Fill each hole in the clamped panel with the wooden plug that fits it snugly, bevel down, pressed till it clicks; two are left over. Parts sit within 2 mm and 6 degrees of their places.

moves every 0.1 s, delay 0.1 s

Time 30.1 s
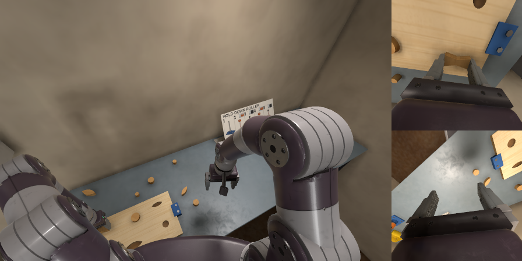C544 R524655330500600501400500497094e537543290 L393709306500600500409500458055e401582299

L502502499
L502505499
L502509500
L502512500
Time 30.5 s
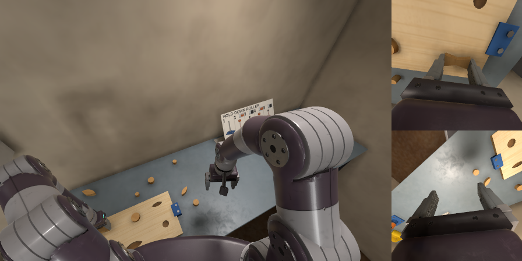C544 R524655330500600501400500497094e536544291 L393710306500600500409500458055e400583300

L502512500
hold
hold
hold
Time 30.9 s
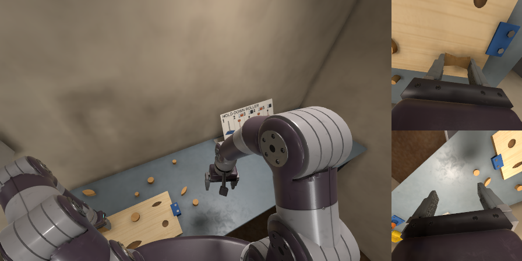C544 R524656331500600501400500497094e536544291 L392711306499600501409500458055e400584300

L502507500
L502502500
L502499500
L502497500
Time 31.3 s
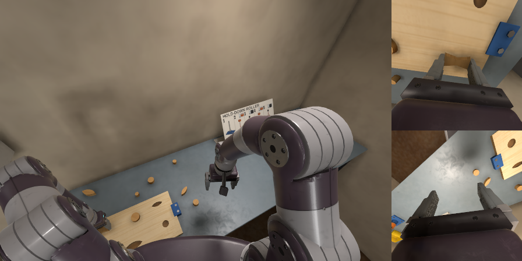C544 R524655330500600501400500497094e537543290 L393710306500600501409500458055e402583299

hold
hold
L502497500499500499513
hold
hold
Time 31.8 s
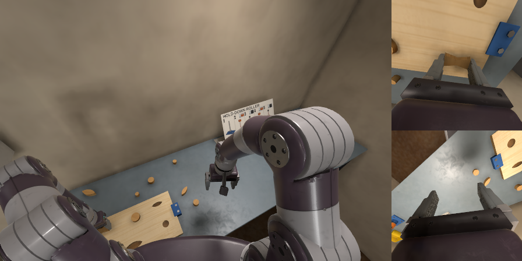C544 R525655330500600501400500497094e537543290 L393710306500600500409500458068e401583300

hold
hold
hold
L501493499
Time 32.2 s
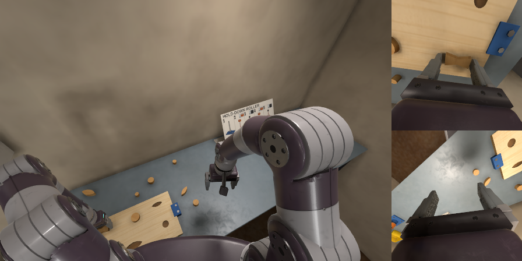C544 R524655330500600501400500497094e537543290 L393710306501600500409500458068e401583300

Re500500501 L501485499500500500480e499486501
Re500500500 L498474502500498500500e499475502
L494466507500494500500
L485469519500487500500
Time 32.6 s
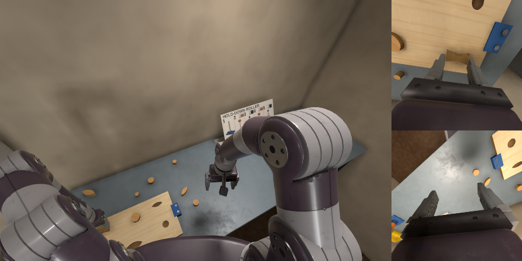C544 R524656330500600501400500497094e537544290 L392703306501600500410501456048e401574299

L475476530500480500500
L469486537500476500500
L467493540500474500500
L467497541500474500500
